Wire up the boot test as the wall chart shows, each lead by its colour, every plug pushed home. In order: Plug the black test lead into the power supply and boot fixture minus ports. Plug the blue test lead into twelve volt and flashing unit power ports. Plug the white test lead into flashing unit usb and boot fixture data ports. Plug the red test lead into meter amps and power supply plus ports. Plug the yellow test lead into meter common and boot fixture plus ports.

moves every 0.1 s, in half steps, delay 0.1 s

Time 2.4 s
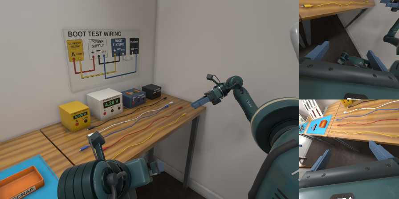C523 R556589445417555489513537592110e641614419 L500588336529562573590457501110e504593235

hold
R500496500 L500496500
R500488500e500488500 L500488500e500488500
R500476500e501474499 L500474500e500474500
R500462500e501462499 L500462500e500462500
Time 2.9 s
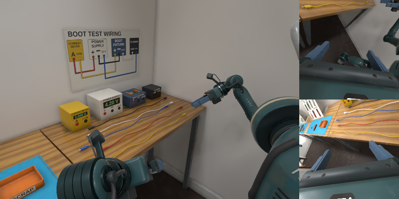C523 R556586445417555490513537592110e641612419 L500585336529562573590457501110e504590235

R500454500e499456501 L500454500e499456501
R500444500e496450507 L500444500e497450503
R500448500e499452504 L500448500e499452501
R500456500e500456500 L500456500e500456500
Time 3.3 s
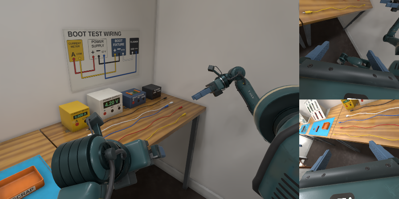C523 R556577445417555490513537592110e640604420 L500576336529562573590457500110e504583235

R500458500e501458499 L500460500e501458499
R500458500e500458500 L500458500e500456500
R500456500e500456500 L500456500e500456500
R500456500e500456500 L500456500e500456500
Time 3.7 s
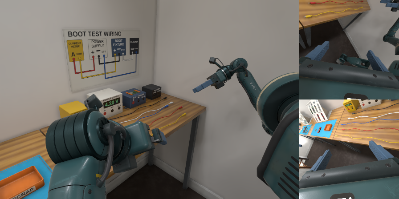C523 R556567445417555489513537592110e640593420 L500566336529562573590457500110e504571235

R500456500e500456500 L500458500e500458500
R500458500e500456500 L500458500e500458500
R500458500e500456500 L500456500e500456500
R500456500e500456500 L500456500e500456500
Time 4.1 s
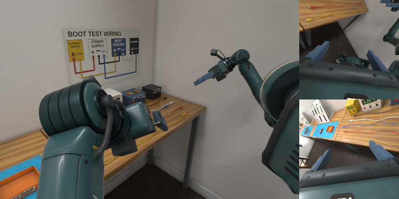C523 R556559445417555489513537592110e640586420 L500558336529562573590457501110e504565235

R500456500e500456500 L500456500e500456500
R500458500e500458500 L500458500e501458499
R500462500e500460497 L500462500e501460499
R500470500e503464491 L500470500e503464497
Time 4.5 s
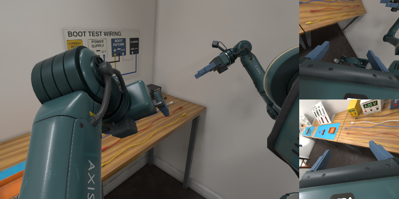C523 R556550445417555489513537592110e640577420 L500549336529562573590457500110e503556235

R500480500e503476491 L500482500e503474497
hold
hold
L500498500
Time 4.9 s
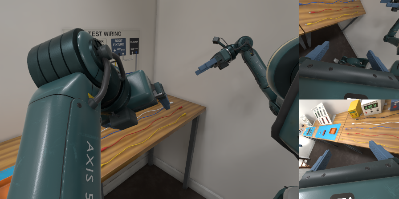C523 R556547445417555489513537592110e641572419 L500546336529562573590457501110e504551235

R500498500
hold
B501499499
B506497496
B515492490
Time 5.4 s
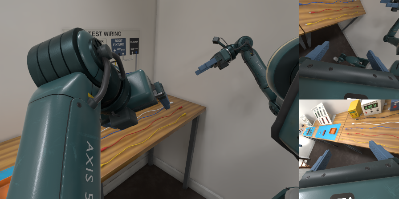C523 R556547445417555490513537592110e640572419 L500545336529562573590457500110e503550236

B525487484
B534482479
B541479474
B548475469
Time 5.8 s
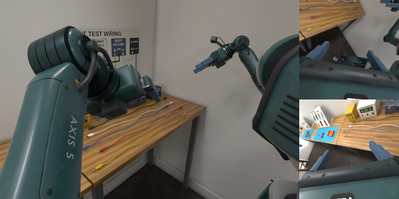C523 R554547454417555493517537591110e638572424 L494545347532562572590457497110e494550246

B553471465
B557468462
B561466460
B562466459
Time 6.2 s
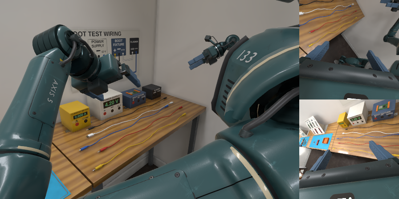C523 R551547478417555502527537589110e630572442 L480546380540562567589457487110e465550284

B562466459
B562466459
B560467461
B557469463
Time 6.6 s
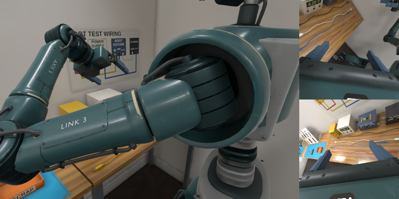C523 R551547501417555511536537585110e626572455 L470546411547562563587457477110e447550312

B552472466
B545475470
B538479475
B530484480
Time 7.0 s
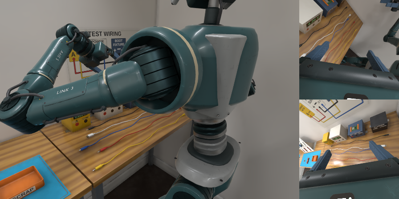C523 R553547524419555519544537581110e623572469 L463546441553562558585457469110e431550345

B522489486
B513494492
hold
hold
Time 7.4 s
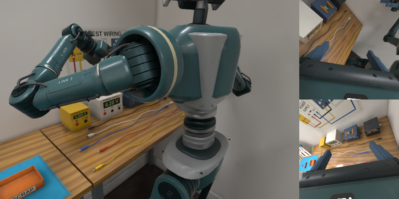C523 R554547534420555523548537579110e623572476 L461546456555562555583457465110e425550360

hold
hold
hold
E506502
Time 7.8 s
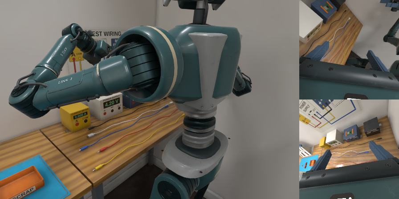C523 R555547533420555523548537579110e623572476 L461545455555562556583457465110e425550360

E527507
E558515
E588523
E603527
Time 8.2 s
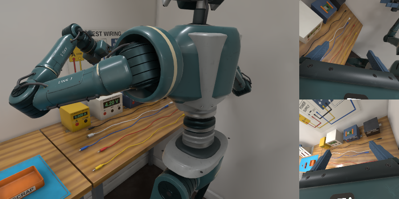C523 R555547533420555523548537579110e623572476 L461545455555562556583457465110e425550360

E595525
E567518
hold
hold
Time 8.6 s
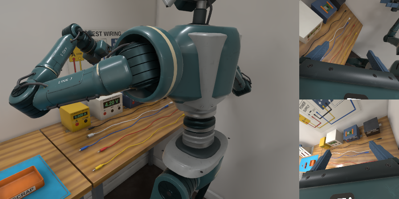C523 R555547533420555523548537579110e623572476 L461546455555562556583457465110e425550360

hold
hold
hold
hold
R487496490503490497460 L501504489503504495460
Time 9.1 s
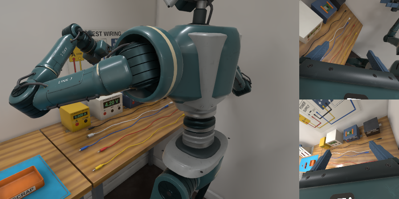C523 R555547533420555523548537579110e623572476 L461545455555562556583457465110e425550360

R469492476505476493460 L504510473510508487460
R447484453509456489460 L505512456518512475460
R434478433513442487460 L506510448524512467460
R426470418515430487460 L502498456531504459460
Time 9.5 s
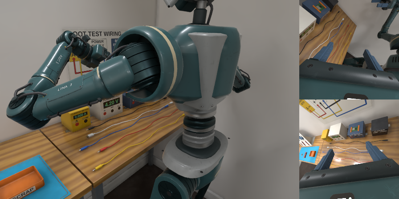C523 R547545527419559508531531590088e623568481 L462547449566549557575451456084e427555354

R427464413515426490460 L497486471534496456460
R424454415511432501460 L486472493534484456462
R419444422505440512467 L478464511529476457500
R413428437495456528500e489422549 L468458524527470457500
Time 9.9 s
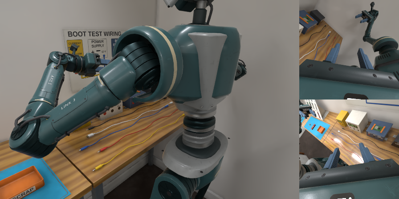C523 R529535507427562471479521596048e620551497 L460542445570509571561440448043e437570340

R407414458485474541500 L458456530525468458500
R408402486473494552500 L447460534522464458500
R412394513465508558500 L440464534519462458500
R422394547459522560500 L433470532517460457500
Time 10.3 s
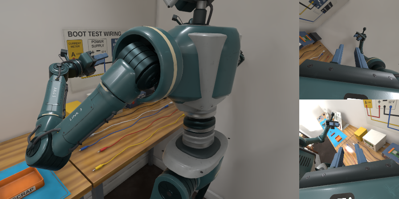C523 R511516502415529455462526589033e617538504 L449534451548478585554431452032e444579340

R435402575455532558500 L426476530515460459500
R453414602453542553500 L421484527514458460500
R466430622453546547500 L418494524512458458500
R482452635455550543500 L416504521508458460500
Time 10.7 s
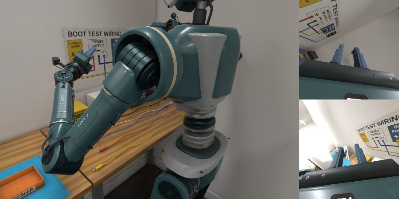C523 R500500517404489473471540587033e616538505 L435531456517462591546422458032e449583343

R494472643455552537500 L416516518505456459500
R504496645456554529500 L418528514502456459500
R514516645457554523500 L420538510499456459500
R525538639459554516500 L424552506494458458500
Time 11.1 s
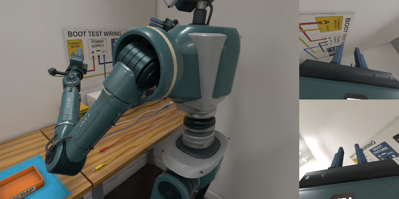C523 R499495545407465514489561578033e612543507 L418535460478459589533411467032e450585344

R529556632458552509500 L430564504489458459500
R536572624459550503500 L440578500484458459500
R541584612460548499500 L452586499481460459500
R544598599461546494500e501480504 L466594497475462458500
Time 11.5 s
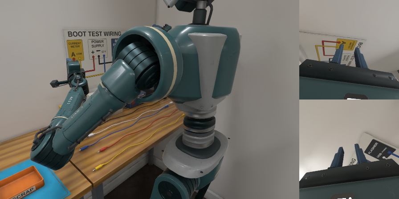C523 R505509574423473558512583554033e612541507 L403551460440482578509402484032e443578344

R546606586460546489500e499478506 L481602495471466459500
R547616572460542486500e495482507 L496604493467470460500
R549622558460538484500 L509606492465472461500
R548628546459536479500 L525602489462476461500
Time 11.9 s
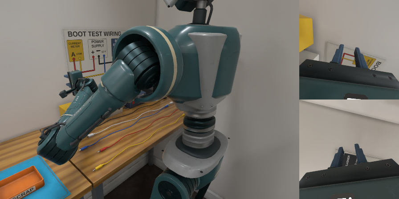C523 R513529588440496580530592527033e611538508 L401570459425513565485401503032e443579349

R550630531458532475500 L537600488461482462500
R550632516457528473500 L547592484459486464500
R549632503457526473500 L558586483456490463500
R549632490456524472500 L570578481455494465500
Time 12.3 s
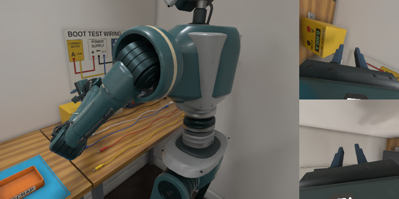C523 R523556594462530587548587491033e610539509 L410590457426549547459413526032e446582357

R549632477453520469500 L577572477455498465500
R551628465452516467500 L582562473455500465500
R551624452451514466500 L585554471455502468500
R552616438448512466500 L576544476457504471500
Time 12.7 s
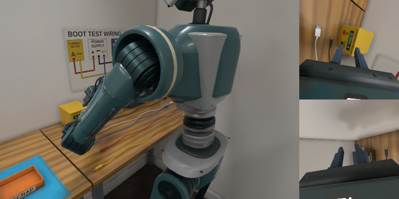C523 R533584589484564575562566458033e607542510 L426604452442578525439438550032e450584365

R549610431448508466500 L558538482461504475500
R538598437453506469500 L523534499467500483500
R523590450460504474500 L492534515474496491500
R496574483473502483500 L468534527478492495500
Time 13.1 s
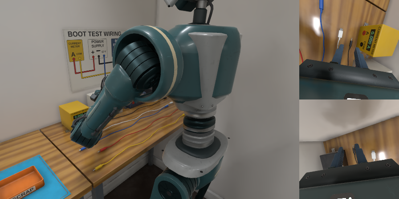C523 R542606576505587549571531438033e604547510 L436612450455589504433464565032e453585374

R473562512485502492500 L460532531482492497500
R462548526493500495500 L462526529486494499500
R463536528499500498500 L470522523490494501500
R479518518 L483512514
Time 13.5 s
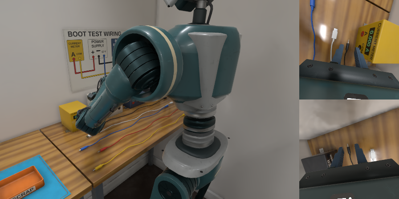C523 R537618578511591540573520434033e591556511 L428618455457590490429474565032e453580385

L494504505498500501500
R500498503
L500498500500500500500
L500500500
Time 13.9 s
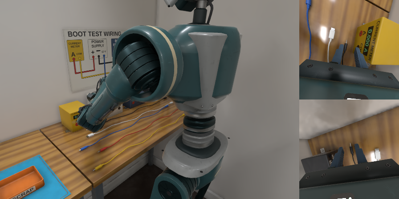C523 R535620580511591541573520434033e587558511 L427619457457590488429474565032e454579388

R499502498500500500490 L500502500500500500490
R497508500 L500508500500500500500
R493518498499500498500 L498518501
R487534497497498497500 L497534505
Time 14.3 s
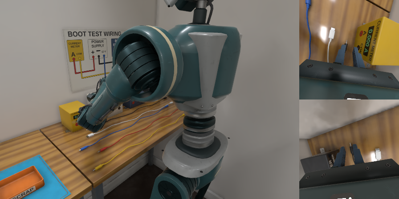C523 R535621580511591541573520434023e587559511 L427620457457590488428474565022e454579388

R482544497496498495500 L495548507
R482548497496498495500 L497550505
R485542497497498497500 L498544504
R492530496 L500530503
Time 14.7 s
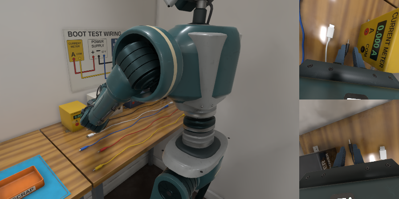C523 R531630579513591538574516435023e580562510 L426630458457590488428474565022e456580389

R499518498 L500518500
R500510500 L500508500500498500500
hold
hold
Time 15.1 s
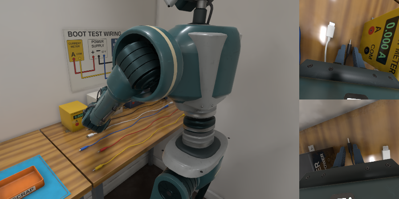C523 R531633579513591538574516435023e578564510 L426633458457590488428475564022e457580390

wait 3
R500502500 L500502500
R500506500 L500506500
R499508498 L500508500
R500510500 L500510500
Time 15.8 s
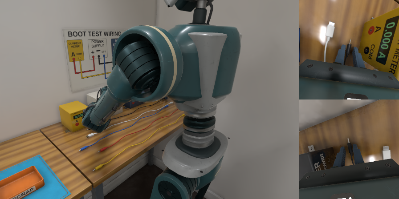C523 R531634579513591538574516435023e577564510 L426634458457590488428474564022e457580390

R500500500 L500500500
hold
hold
R500500500
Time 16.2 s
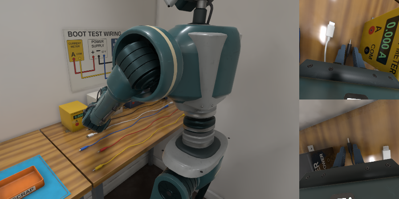C523 R531634579514591538574516435023e577564510 L426634458457590488428475564022e457580390

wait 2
R499502498
R499506498
R499510498
R500500500
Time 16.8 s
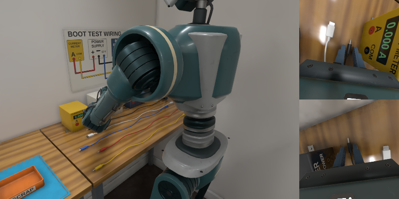C523 R531634579513591538574516435023e577564510 L426633458457590488428474564022e457580390

hold
hold
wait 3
R500502500500500500478 L500502500500500500478
hold
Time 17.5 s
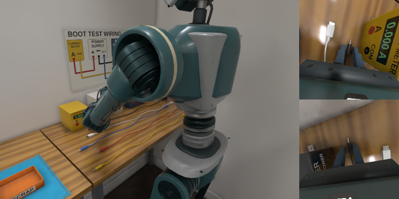C523 R531634579513591538574516435023e577564510 L426634458457590488428474564022e457580390

hold
hold
hold
hold
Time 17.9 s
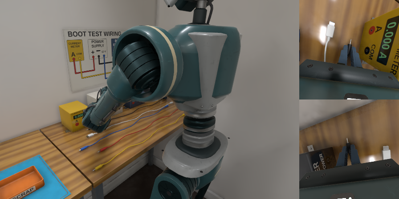C523 R531634579513591538574516435011e577564509 L426634458457590488428474564011e457580390

hold
R503492495500498500500 L507492496500502500500
R507478486500494500500 L516482492500504500500
R514458473502488499500 L528464487498510501500
R515442459503480497500 L541448484497518503500
R511428441503466495500 L554440489495532504500
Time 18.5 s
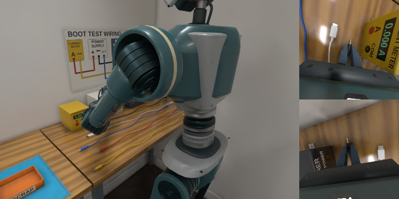C523 R532630576512591539577516439011e583562510 L429630457457589489430474567011e457581387

R502422428503454495500 L560438497494544505500
R494422419505446493500 L565438506494552505500
R488428414505442493500 L567442512494556505500
R475446414505440493500 L565456519491558508500
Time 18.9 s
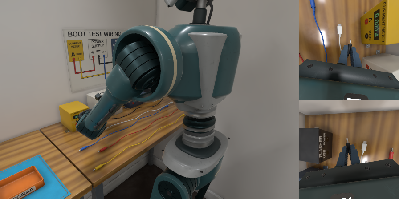C523 R533614562502589545592515465011e601552510 L441617456452588500453474585011e454582383

R460470418505440493500 L560472528488558507500
R446494423505440493500 L556492539485558507500
R436510426506438495500 L553504547484558508500
R429522431506438495500 L548516551484556508500
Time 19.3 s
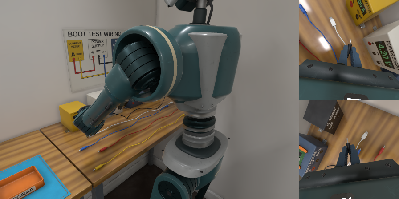C523 R526606545487587548599511507011e607545509 L454610461450585514494480598011e453579385

R426530439506440495500 L541522555485556507500
R417546454505440493500 L524534560486558509500
R413560471506440492500 L511546563488558507500
R413566484506446495500 L500550562490552506500
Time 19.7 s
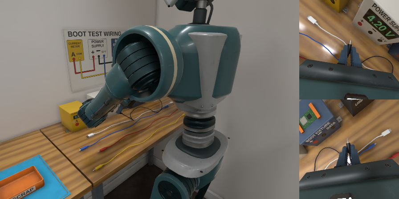C523 R511612532471586542587506549011e601552509 L462615472452584525535492594011e453576392

R423564492505454496500 L493550558493544504500
R442550502503468497500 L489538546496530501500
R461532506502482499500 L486526530497518500500
R482514507 L489512515
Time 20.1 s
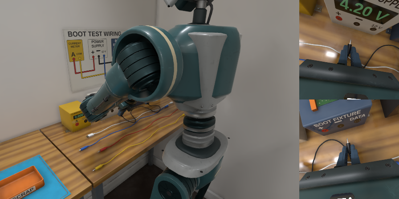C523 R494626530460585534565500576011e589563508 L461625485459585534563500578011e454573397

R494504502
hold
hold
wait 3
R497498503497500497500 L497500505499500498500
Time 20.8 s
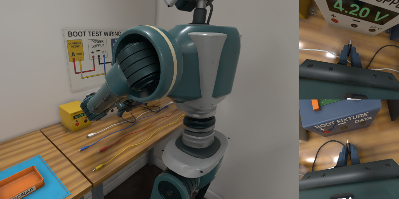C523 R493627530460585534564500576011e588563508 L460626486460585534564500576011e454573397

R492496506495500494500 L492498509495500494500
R485494510491500489500 L483496517491500489500
R482492513487502485500 L475494521488500486500
R480490514487502485500 L472494523488500486500
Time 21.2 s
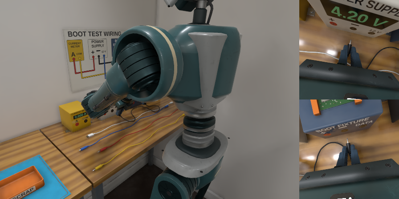C523 R490626532466590529565500576011e583563510 L457626489465589529565500576011e455570401

R480492514491500489500 L475494523490500488500
R485496510495500494500 L480496517
R488498507499500498500 L485498513497500497500
R491498508 L486498509
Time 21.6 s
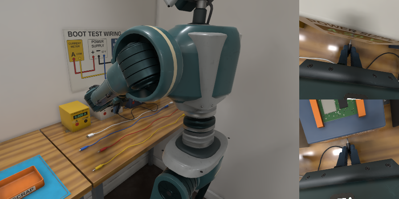C523 R487625535471593525565500576011e577563510 L453625493471592525565500576011e456566405

R492498506 L491498508
R494498505 L494498505
hold
hold
R492498509 L491498508503500503500
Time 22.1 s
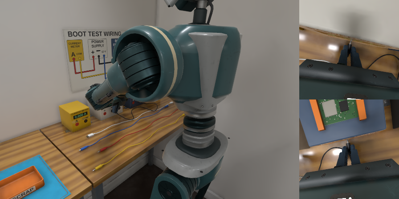C523 R486625535471593524565500576011e575563510 L452625493472593524565500576011e456566406

R486498514503500503500 L485496513
R483496517 L482496515
R484496516504500505500 L482496515504500505500
R483496517 L480496517
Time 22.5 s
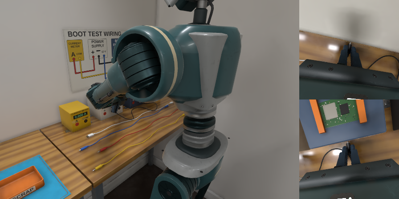C523 R485625536472593524565500576011e574563510 L451625494472593524565500576011e457565407

R481494518505500506500 L480496517507500505500
L485496513
hold
R491496508503502503500 L491498508503500503500
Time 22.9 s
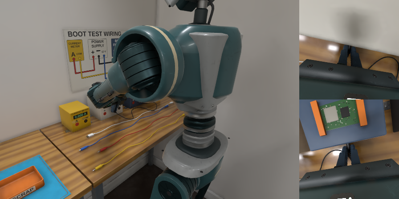C523 R484625537471593525565500576011e573563510 L450625495471593524564500576011e457565408

R497498503501502502500 L495500504
R497498503501500502500 L495500504501500502500
R497498503 L495500504
hold
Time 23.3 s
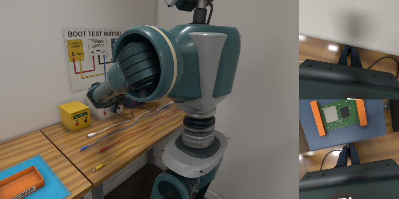C523 R484625537471593525565500576011e573563510 L450625495471593524565500576011e457565407

hold
R500500500500500500500 L500500500
R503500497499500498500 L503502497502500499500
hold
hold
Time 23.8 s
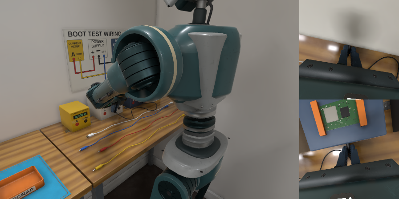C523 R484625537472593524565500576011e574563510 L450625495471593525564500576011e457565407

R502502499500500500521 L503502497497500500522
L502502499
R500500500
R500498500 L500498500
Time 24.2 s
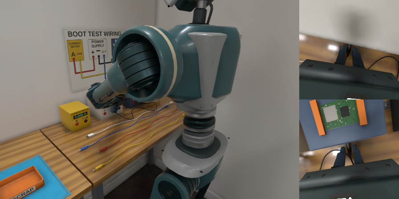C523 R485625537471593524565500576030e574563510 L450625495471593524565500576028e457565407

R505490496499502498500 L505490496502498499500
R512482493500504500500 L509480489502496499500
R522470489500512500500 L511472473502488499500
R534466487500520500500 L511468454502478499500
